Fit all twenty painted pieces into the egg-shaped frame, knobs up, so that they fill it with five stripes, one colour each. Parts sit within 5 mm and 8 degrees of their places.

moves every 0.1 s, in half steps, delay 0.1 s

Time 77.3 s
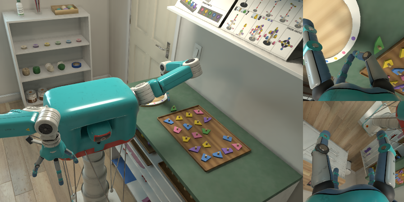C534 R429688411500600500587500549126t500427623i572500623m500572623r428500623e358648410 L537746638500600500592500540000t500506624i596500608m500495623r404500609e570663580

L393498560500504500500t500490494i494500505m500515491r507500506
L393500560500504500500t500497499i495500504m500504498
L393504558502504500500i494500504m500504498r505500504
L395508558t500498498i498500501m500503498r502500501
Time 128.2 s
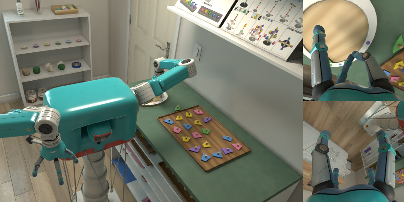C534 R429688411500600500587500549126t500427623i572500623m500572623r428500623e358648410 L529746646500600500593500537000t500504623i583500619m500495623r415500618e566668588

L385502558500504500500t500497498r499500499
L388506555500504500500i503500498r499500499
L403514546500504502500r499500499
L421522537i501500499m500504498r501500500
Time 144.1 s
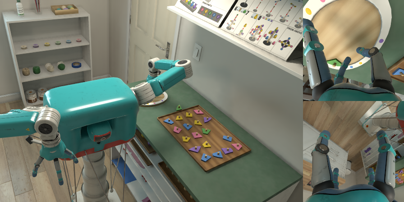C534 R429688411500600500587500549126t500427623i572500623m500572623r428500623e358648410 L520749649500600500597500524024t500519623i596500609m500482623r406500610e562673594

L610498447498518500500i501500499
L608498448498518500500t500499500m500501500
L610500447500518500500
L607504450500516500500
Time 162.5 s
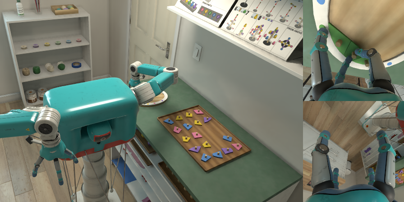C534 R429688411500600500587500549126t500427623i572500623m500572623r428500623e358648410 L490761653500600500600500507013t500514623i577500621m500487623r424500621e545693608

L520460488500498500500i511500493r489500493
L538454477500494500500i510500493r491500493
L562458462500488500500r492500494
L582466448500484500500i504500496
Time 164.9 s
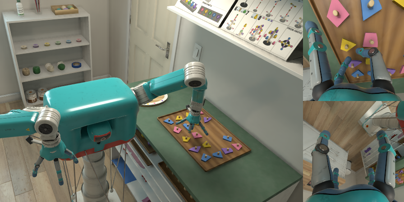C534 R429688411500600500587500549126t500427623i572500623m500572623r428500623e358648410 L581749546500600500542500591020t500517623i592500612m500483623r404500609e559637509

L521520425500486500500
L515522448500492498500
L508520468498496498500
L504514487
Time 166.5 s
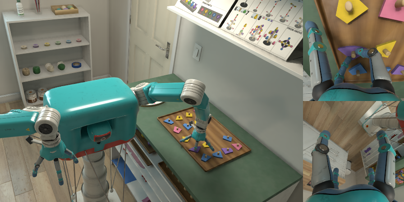C534 R429688411500600500587500549126t500427623i572500623m500572623r428500623e358648410 L587761526500600500531500595016t500515623i592500612m500485623r404500609e558649495

L500498502t500496500m500504500
Lm500504500
Lm500503500
Lt500497498i504500497m500506497r501500501
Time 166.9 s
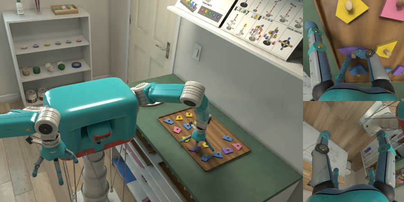C534 R429688411500600500587500549126t500427623i572500623m500572623r428500623e358648410 L587761526500600500531500595010t500511623i592500612m500488623r404500609e558650493

Lt500494496i501500499m500511494r505500504
Lt500492495i497500502m500513492e495510487
L498492502i494500505r505500504
L498486502t500491496m500513493r505500504e489506484
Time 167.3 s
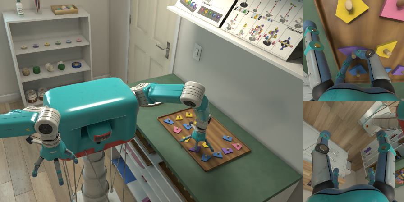C534 R429688411500600500587500549126t500427623i572500623m500572623r428500623e358648410 L587761526500600500531500595008t500511622i593500611m500490623r406500611e557651492

L499476504i495500504m500513493r505500504
L496466511t500491495i495500503r506500504
L491454526500504500500t500491495m500514492r506500504
L484448546500508500500r506500504
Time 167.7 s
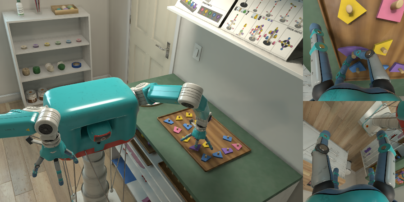C534 R429689411500600500587500549126t500427623i572500623m500572623r428500623e358648410 L587757527500600500531500595007t500510623i587500616m500490623r412500616e555650491

L474452570500512500500t500491495i496500502r506500503
L466460592500516502500i494500503m500515491r505500503
L461474609500520502500t500490494e535468577
L458488615500524500500i495500503r504500502e542470598
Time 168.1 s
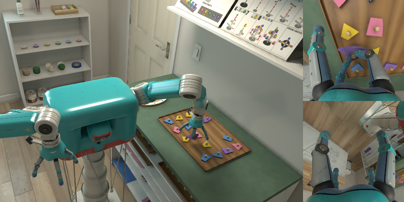C534 R429689411500600500587500549126t500427623i572500623m500572623r428500623e358648410 L582747541500600500540500592007t500510622i582500619m500490623r420500620e556642498

L457496620500526500500t500489494i495500502m500517490r502500501e543476612
L457498620502528502500e537486611
L457498618502530502500i498500501r501500500e532496608
L459498617500532500500e529506600
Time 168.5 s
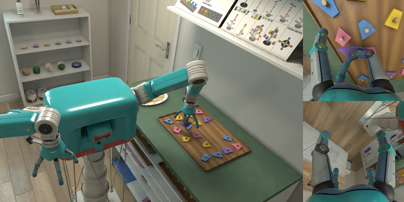C534 R429688411500600500587500549126t500427623i572500623m500572623r428500623e358648410 L572746567500600500556500583006t500510622i576500622m500490623r422500621e564636521

L457498618500532500500
L457498618500532500500r502500501
L457496620502532500500
L459496617502532500500
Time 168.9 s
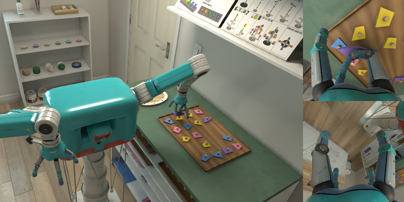C534 R429688411500600500587500549126t500427623i572500623m500572623r428500623e358648410 L563746592500600499574501568006t500510622i576500622m500490623r423500621e569639543

L459498617502534502500
L457498620500532502500
L459498619500530500500
L459498617500530500500
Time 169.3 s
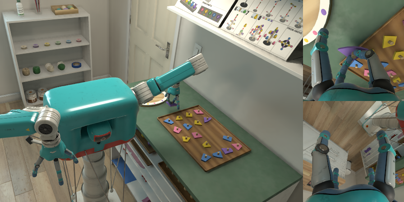C534 R429688411500600500587500549126t500427623i572500623m500572623r428500623e358648410 L554746617499600500588501548006t500510622i576500622m500490623r425500622e571648563

L457496618502530500500
L457498618502528500500
L459502619502524500500
L460508615500522500500
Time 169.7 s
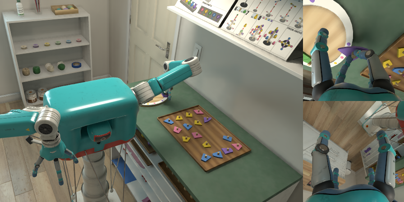C534 R429688411500600500587500549126t500427623i572500623m500572623r428500623e358648410 L544746643499600500596501528006t500510622i576500622m500490623r425500622e569662581

L465518598500518498500
L472526578502514498500
L482530554
L488530535502502500500
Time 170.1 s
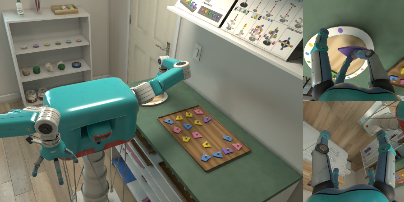C534 R429688411500600500587500549126t500427623i572500623m500572623r428500623e358648410 L536750664500600499599500514006t500510622i576500622m500490623r425500622e559678598

L495522517
L499514506
hold
L500502500
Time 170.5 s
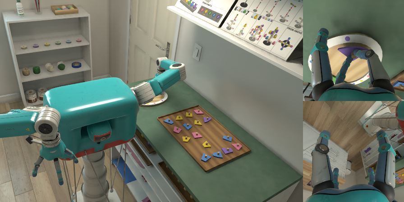C534 R429688411500600500587500549126t500427623i572500623m500572623r428500623e358648410 L535755669500600500599500513006t500510622i576500622m500490623r425500622e555682602

hold
hold
hold
L498504502500502500500
L499510504
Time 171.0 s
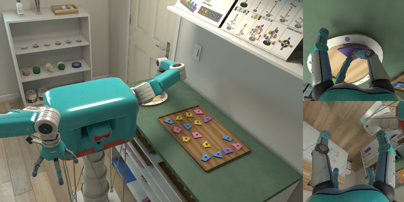C534 R429688411500600500587500549126t500427623i572500623m500572623r428500623e358648410 L535756669500600500599500513006t500510622i576500622m500490623r425500622e555683602

L498514502
L500512502
L502508502
L503504504
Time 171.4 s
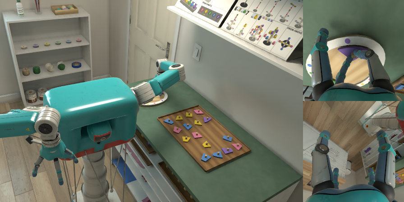C534 R429688411500600500587500549126t500427623i572500623m500572623r428500623e358648410 L535759669500600500599500512006t500510622i576500622m500490623r425500622e554684602

L503502504
L503502504
L502502502
hold
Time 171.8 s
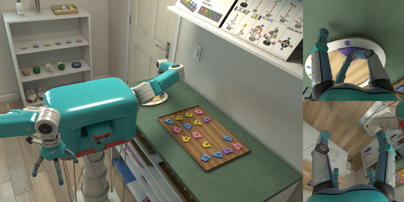C534 R429688411500600500587500549126t500427623i572500623m500572623r428500623e358648410 L535760670500600500599500512006t500510622i576500622m500490623r425500622e553685603

hold
Lt500492496m500513493
Lt500497499m500505498
Lt500501500m500499500
Lt500502500m500498500
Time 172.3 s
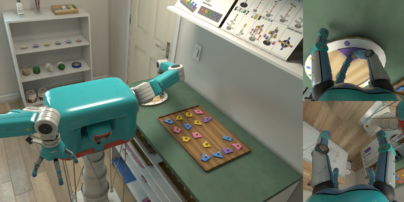C534 R429688411500600500587500549126t500427623i572500623m500572623r428500623e358648410 L535760670500600500599500512007t500510623i576500622m500489623r425500622e553685603

Lt500503499m500497499
L500500500
Lt500502500
hold
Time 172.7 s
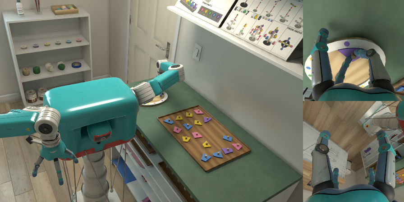C534 R429688411500600500587500549126t500427623i572500623m500572623r428500623e358648410 L536760670500600500599500512013t500512622i576500622m500486623r425500622e553685603

L500496500t500503500i504500498m500498500r496500498
L502484498t500503501i512500493r488500494
L507470493500498500500t500503501m500498501r486500492
L521460480500494500500t500502501i511500493m500498501r488500492
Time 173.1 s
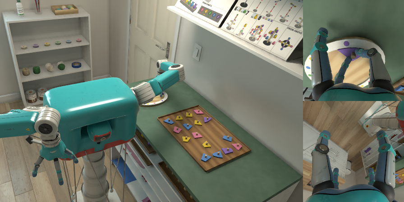C534 R429688411500600500587500549126t500427623i572500623m500572623r428500623e358648410 L536759670500600500599500512017t500515622i579500620m500485622r421500621e554684602

L539456466500490500500i511500492
L558460449500482500500i509500493r495500496
L572470436500474500500
L580482426498468500500i504500497
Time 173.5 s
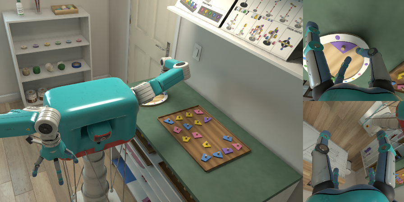C534 R429688411500600500587500549126t500427623i572500623m500572623r428500623e358648410 L544751663500600500598500520020t500517623i592500612m500483623r413500616e561676595

L585492421498464500500
L587498421500460500500r496500497
L589498421500458500500
L589498421500456498500
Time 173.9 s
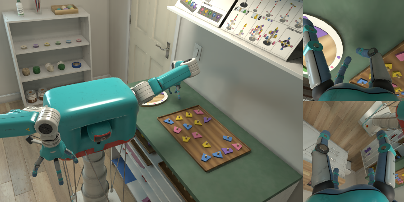C534 R429688411500600500587500549126t500427623i572500623m500572623r428500623e358648410 L562749646500600500589500545020t500517623i597500608m500483623r411500614e569663582

L589498421498454498500r497500497
L589498421498454500500r497500497
L589498421500454500500r497500497
L589498421500456500500r495500496
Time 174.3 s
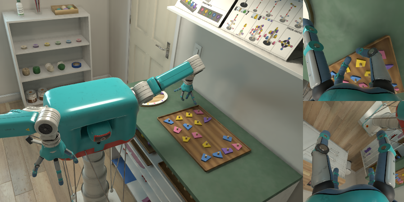C534 R429688411500600500587500549126t500427623i572500623m500572623r428500623e358648410 L581749629500600500570500572020t500517623i596500608m500483623r408500612e571653571

L589500421500458498500
L589502421500460498500
L586506423498464500500
L573512434498470500500
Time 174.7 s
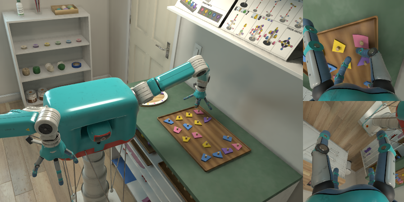C534 R429688411500600500587500549126t500427623i572500623m500572623r428500623e358648410 L601749612500600501544499590020t500517623i596500608m500483623r405500610e573651562

L561518446500478498500
L544522461500486498500
L528522475
L514518487
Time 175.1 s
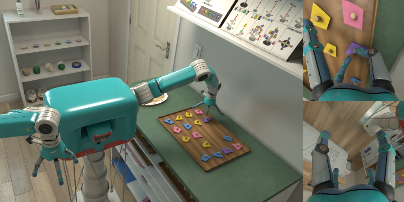C534 R429688411500600500587500549126t500427623i572500623m500572623r428500623e358648410 L614753600500600500529500596020t500517623i596500608m500483623r404500609e576655557

L505512495500498500500
L502506500
hold
hold
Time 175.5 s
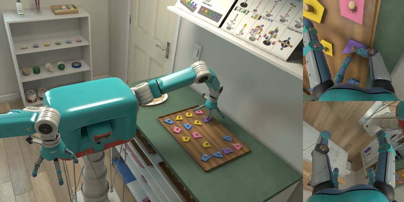C534 R429688411500600500587500549126t500427623i572500623m500572623r428500623e358648410 L616756598500600500527500596020t500517623i596500608m500483623r404500609e577657558

L498498500
hold
hold
L497504505
L495512507
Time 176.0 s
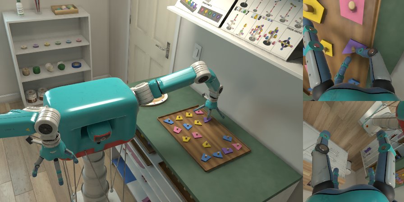C534 R429688411500600500587500549126t500427623i572500623m500572623r428500623e358648410 L616756598500600500527500596020t500517623i596500608m500483623r404500609e577657558

L497518507
L498520502t500496500m500504500
L498516500t500495500m500505500
Lt500495500m500505500
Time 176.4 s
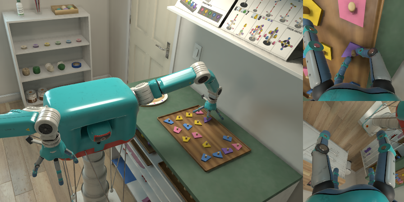C534 R429688411500600500587500549126t500427623i572500623m500572623r428500623e358648410 L616760599500600500527500596020t500516623i596500608m500483623r404500609e577659560

L500500500t500495500m500506500
Lt500495500m500505500
Lt500495500m500506500
L498498502t500496497m500507496
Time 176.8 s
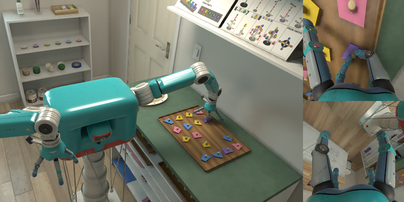C534 R429688411500600500587500549126t500427623i572500623m500572623r428500623e358648410 L616761599500600500527500596009t500511624i596500608m500488624r404500609e577660561

Lt500492494i497500503m500514491r502500502
Lt500488491i494500505m500520486r505500504
Li493500505m500518488r507500506
L500492500t500487493i494500505m500517489r506500505
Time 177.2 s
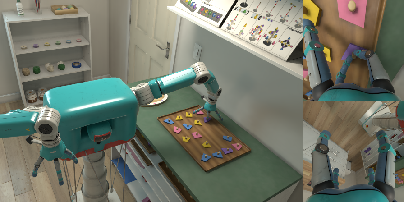C534 R429688411500600500587500549126t500427623i572500623m500572623r428500623e358648410 L616761599500600500527500596007t500510623i595500609m500490623r405500610e577660561

L500486500i495500504m500517490r505500504
L496476503i494500504r505500504
L491466506
L478454514
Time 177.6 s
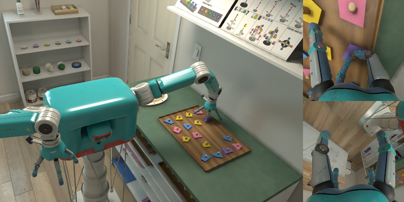C534 R429688411500600500587500549126t500427623i572500623m500572623r428500623e358648410 L615759599500600500527500596006t500510623i588500616m500490623r412500616e577658560

L464450525t500488493i496500503m500518489
L442452539500498500500i495500503
L422460551500494500500
L409474559498494500500i499500500
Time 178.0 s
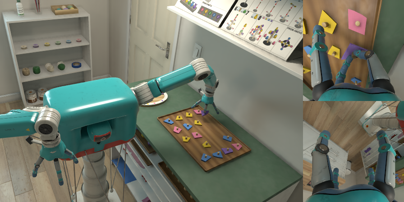C534 R429689411500600500587500549126t500427623i572500623m500572623r428500623e358648410 L608749604500600500527500596006t500509623i583500619m500490623r415500617e574651557

L402488565498494500500i500500499
L397496568500492502500i499500500
L396498566500492502500i497500501
L398496566500492500500i496500502
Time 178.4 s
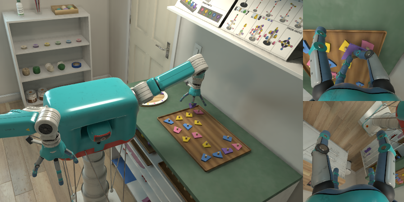C534 R429688411500600500587500549126t500427623i572500623m500572623r428500623e358648410 L587746617500600500522500598006t500509623i580500620m500490623r415500617e571648562

L398498566500492500500
L398498566500492502500
L398500566502494502500
L400502565502494500500
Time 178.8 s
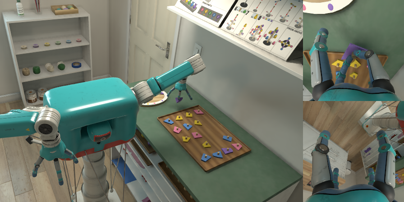C534 R429688411500600500587500549126t500427623i572500623m500572623r428500623e358648410 L565746631500600499516501599006t500509623i576500622m500490623r415500617e570653571

L402508563500494500500
L416518554500496500500
L431526545500496502500
L453528531
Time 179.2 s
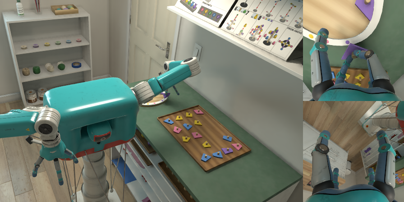C534 R429688411500600500587500549126t500427623i572500623m500572623r428500623e358648410 L545749644500600500512500599006t500509623i576500622m500490623r415500617e568663583

L471528518
L485520509
L495514505
L500506502
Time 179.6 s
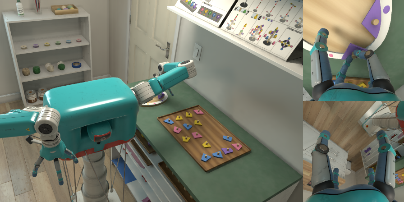C534 R429688411500600500587500549126t500427623i572500623m500572623r428500623e358648410 L537754648499600500511500599006t500509623i576500622m500490623r415500617e565670589

L500502500
hold
hold
hold
L500504502500502498500
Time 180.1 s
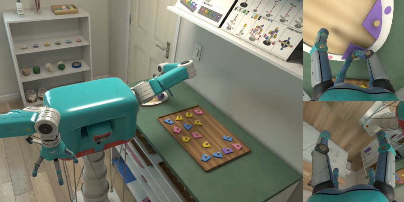C534 R429688411500600500587500549126t500427623i572500623m500572623r428500623e358648410 L537756649499600500511500599006t500509623i576500622m500490623r415500617e565671589

L498510502500506498500
L498514502
L500514500
L502510500
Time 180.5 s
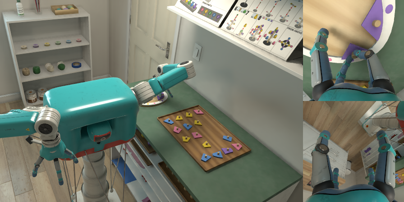C534 R429688411500600500587500549126t500427623i572500623m500572623r428500623e358648410 L537758649500600500514500599006t500509623i576500622m500490623r415500617e565672590

L504504497
L506502497
hold
L502500500
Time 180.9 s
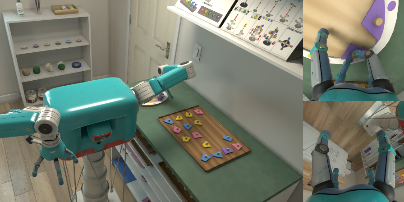C534 R429688411500600500587500549126t500427623i572500623m500572623r428500623e358648410 L538760648500600500513500599006t500509623i576500622m500490623r415500617e565672590

L502502500
hold
hold
hold
